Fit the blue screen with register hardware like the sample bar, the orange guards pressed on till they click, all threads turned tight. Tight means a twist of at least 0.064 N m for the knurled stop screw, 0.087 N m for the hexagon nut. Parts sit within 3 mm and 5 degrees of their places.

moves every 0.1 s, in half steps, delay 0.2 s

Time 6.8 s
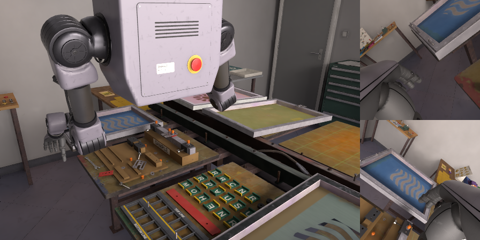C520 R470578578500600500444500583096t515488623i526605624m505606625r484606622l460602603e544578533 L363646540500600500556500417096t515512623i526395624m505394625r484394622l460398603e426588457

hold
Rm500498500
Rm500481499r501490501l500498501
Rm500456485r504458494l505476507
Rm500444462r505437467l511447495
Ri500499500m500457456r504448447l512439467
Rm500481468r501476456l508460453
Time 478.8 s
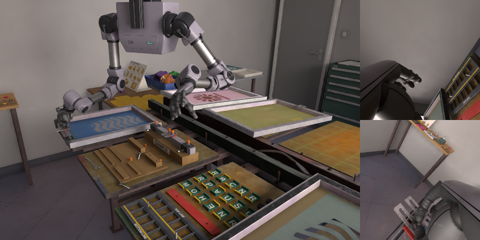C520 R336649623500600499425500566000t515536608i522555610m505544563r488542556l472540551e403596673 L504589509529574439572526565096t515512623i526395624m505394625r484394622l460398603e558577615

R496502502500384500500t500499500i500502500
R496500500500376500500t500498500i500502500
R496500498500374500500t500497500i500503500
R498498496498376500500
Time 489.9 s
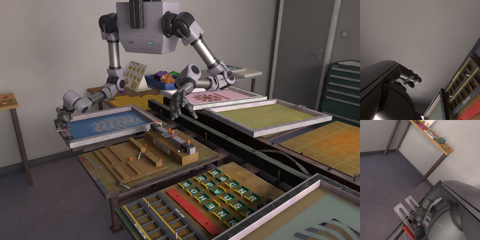C520 R336650623500600499425500567000t515535608i522555610m505544563r488542556l472539552e403596673 L504589509529574439572526565096t515512623i526395624m505394625r484394622l460398603e558577615

R496502500500424500500i500502500l500499501
R496502502500400500500t500498500
R496500502500394500500t500497500i500503500
R496498500498396502500
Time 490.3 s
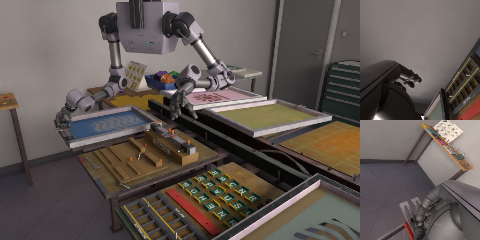C520 R335650623501600500407501536001t515534608i522556610m505544564r488541557l473539553e405595679 L504589509529574439572526565096t515512623i526395624m505394625r484394622l460398603e558577615

R496498498498394502500
R498498498498392500500t500501500i500501500m500499505r500499504l500499503
R498498496498390500500i500501500m500500506r500499506l500499505
R498498496498392500500t501501500m500500506
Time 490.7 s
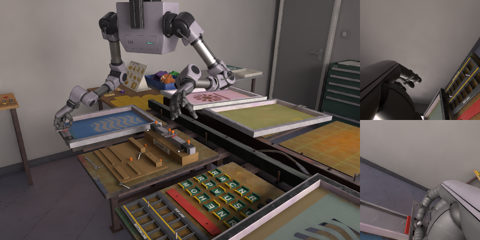C520 R334650623500600501407500464004t515532608i522559610m505544564r488541557l473539553e402590698 L504589509529574439572526565096t515512623i526395624m505394625r484394622l460398603e558577615

R500498496498392498500m500500505r500500505l500500504
R498496496498392498500m500500504
R498498496498398498500m500500503
R500498496498428500500r500500501
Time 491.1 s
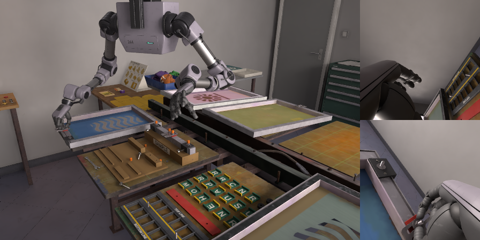C520 R334650622500600501457501410003t516533608i522560610m505543572r489540564l473538558e384580712 L504589509529574439572526565096t515512623i526395624m505394625r484394622l460398603e558577615

hold
R504498498498492498500
hold
hold
